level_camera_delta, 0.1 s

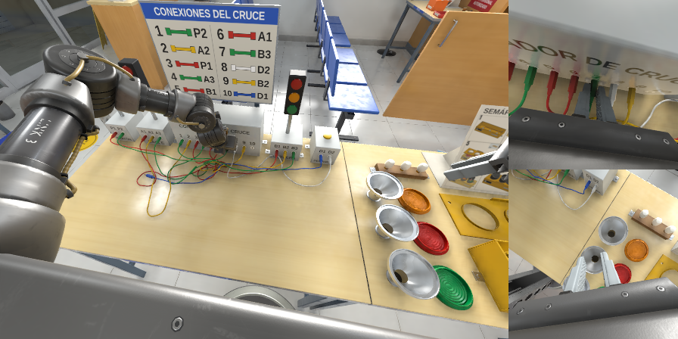R 431 317 250, -25 91 34, 81 0 59, 26. L -113 554 559, 8 84 54, 99 1 -16, 12. Base. Camera 614, 0 78 62, 100 0 0

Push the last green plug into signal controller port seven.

R500500500 L500499498500500499513 B500500500
